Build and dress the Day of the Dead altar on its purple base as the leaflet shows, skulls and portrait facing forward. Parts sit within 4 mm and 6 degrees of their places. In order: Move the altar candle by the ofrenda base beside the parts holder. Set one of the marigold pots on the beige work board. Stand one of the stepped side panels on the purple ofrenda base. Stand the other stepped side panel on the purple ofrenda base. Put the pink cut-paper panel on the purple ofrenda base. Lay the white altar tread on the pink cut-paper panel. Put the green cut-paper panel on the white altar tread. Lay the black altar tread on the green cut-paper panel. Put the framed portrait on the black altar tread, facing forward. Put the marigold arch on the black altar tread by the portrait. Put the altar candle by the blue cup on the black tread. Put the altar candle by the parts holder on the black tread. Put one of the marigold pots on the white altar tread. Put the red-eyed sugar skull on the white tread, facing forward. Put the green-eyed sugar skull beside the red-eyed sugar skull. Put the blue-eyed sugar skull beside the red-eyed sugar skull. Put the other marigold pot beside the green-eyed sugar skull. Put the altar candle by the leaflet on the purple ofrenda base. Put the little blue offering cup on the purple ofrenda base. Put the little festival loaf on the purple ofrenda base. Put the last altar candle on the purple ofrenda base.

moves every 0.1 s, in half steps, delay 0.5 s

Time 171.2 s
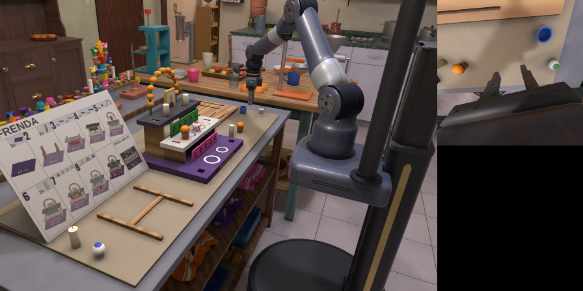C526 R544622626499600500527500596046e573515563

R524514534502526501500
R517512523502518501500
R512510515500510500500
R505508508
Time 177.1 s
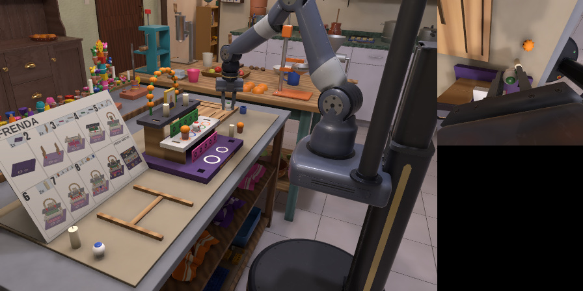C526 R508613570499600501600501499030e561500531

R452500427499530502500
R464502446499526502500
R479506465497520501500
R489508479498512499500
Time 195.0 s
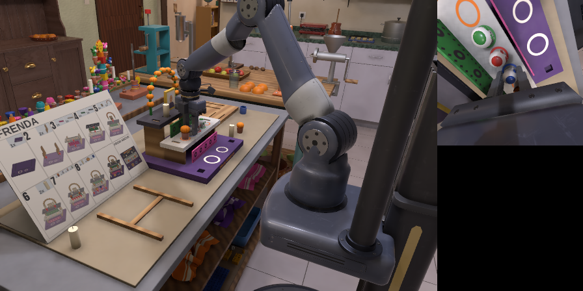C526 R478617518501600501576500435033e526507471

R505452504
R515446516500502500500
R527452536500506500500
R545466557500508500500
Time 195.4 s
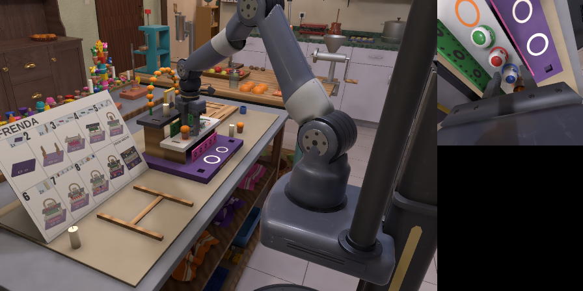C526 R478617518501600501576500435043e526507471

R558478575499508502500
R565490584499508502500
R565500584500508500500
R564508581500508500500
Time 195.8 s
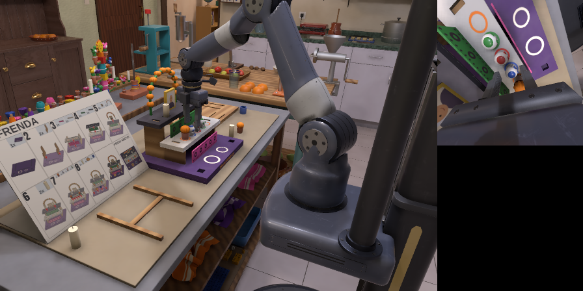C526 R481607522501600501575500433043e531504470

R561514582500508500500
R562522580500508500500
R562528580502506501503
R561532578502506501500
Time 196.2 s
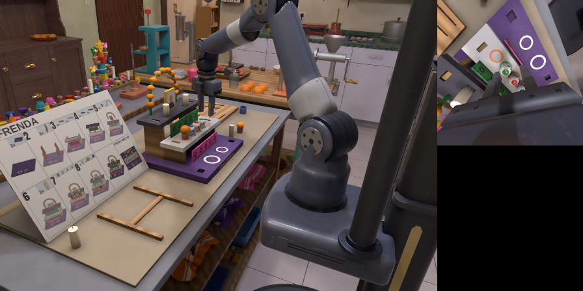C526 R494604539500600500570500429043e537506478

R559536577503508499500
R559542577501508498500
R556544574500508500500
R551544565502508501500
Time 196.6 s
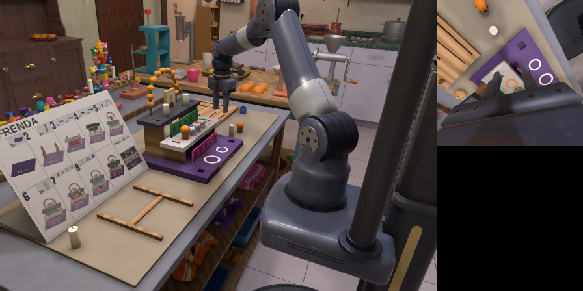C526 R509610560499600500566500425046e541513490

R543540552502506501500
R531534537502506501500
R518526521
R507516509
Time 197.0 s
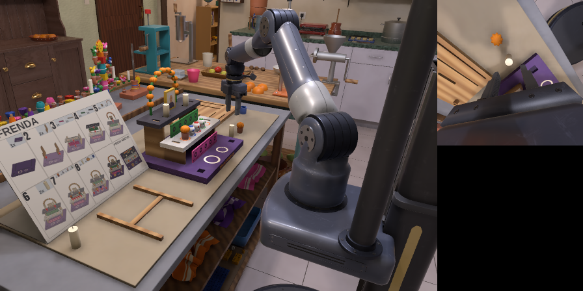C526 R520618575500600500562500421046e545525502

R501506503
R501502498
hold
hold
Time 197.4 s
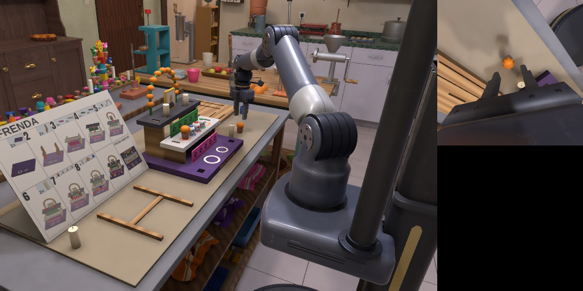C526 R527626584499600501558501419046e548534509

hold
hold
hold
R498498495
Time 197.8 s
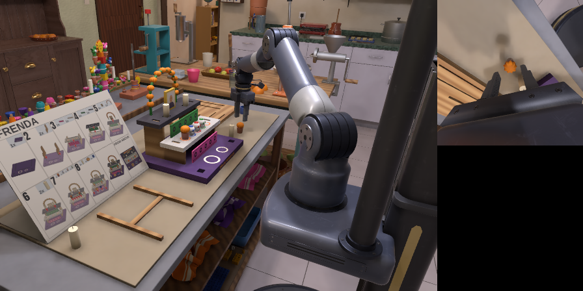C526 R527627585500600501558501419046e548535509

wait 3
R501524498
R501548498
R501556498
R501548498500500500496
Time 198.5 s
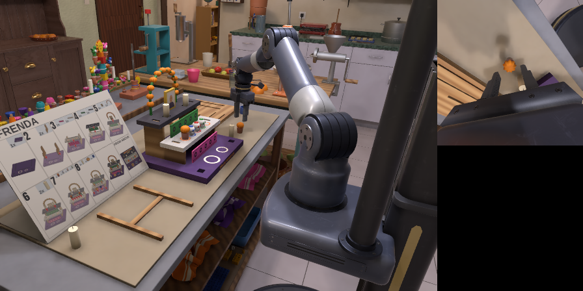C526 R527627584500600501558501419046e548535509

R501530498
R500512500500500500496
R500502500500500500496
hold
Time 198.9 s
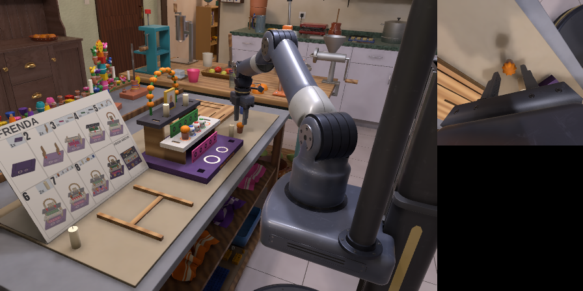C526 R527634584500600501558501419046e547539511

hold
R501498498500500500496
hold
R501498498502500501496
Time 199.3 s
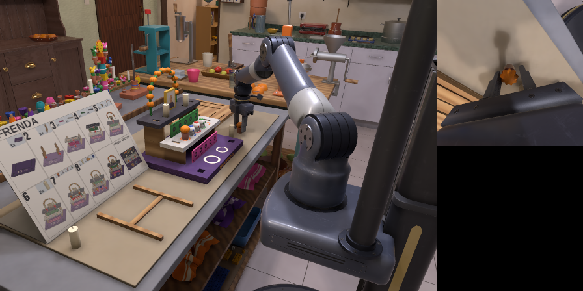C526 R527640584500600500558500419038e547542512

hold
R501498498500500500496
hold
R501498498500500500496
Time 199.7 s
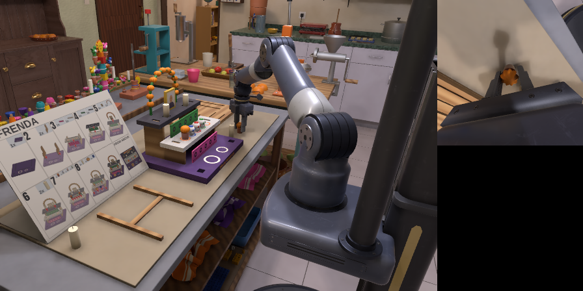C526 R527640584500600500558500419034e547542512

hold
hold
R495468492
R487436484
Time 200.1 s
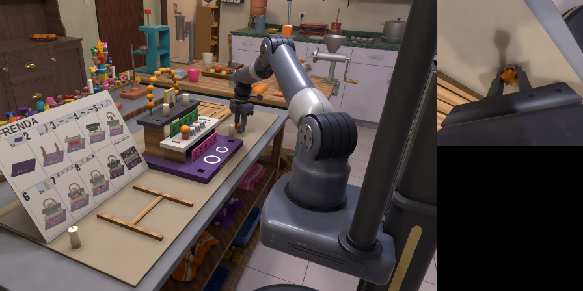C526 R527640584500600501558501419029e547542512

R472418471
R459416455
R449422443
R442430436
R437442432
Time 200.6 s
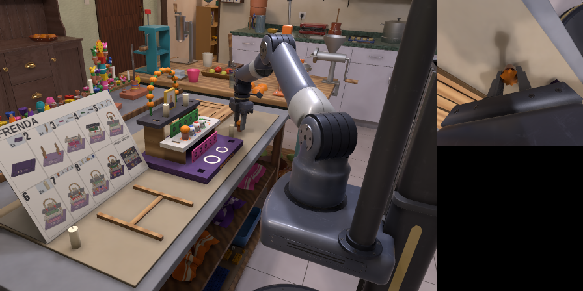C526 R525631582500600501558501419029e547537510

R433452428497500501500
R428464424
R429474425499500502500
R434488429
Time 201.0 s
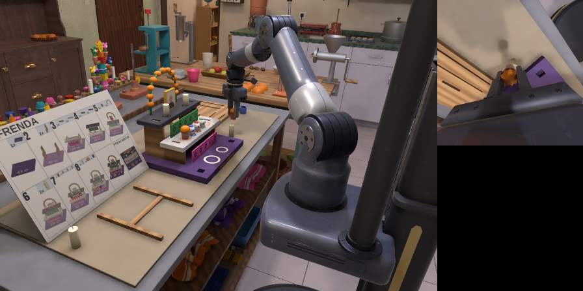C526 R515617572500600501558501419029e543523499

R444500439
R459510455
R474516471
R490512488
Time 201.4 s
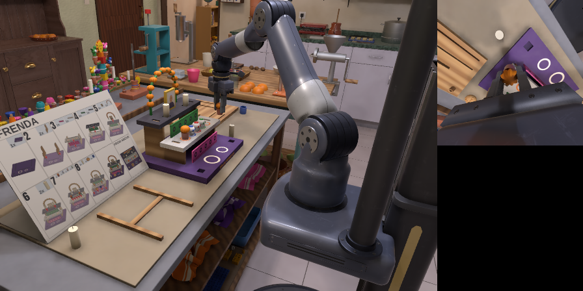C526 R499609555499600500558501419029e537514488

R500506496
R503502499
hold
hold
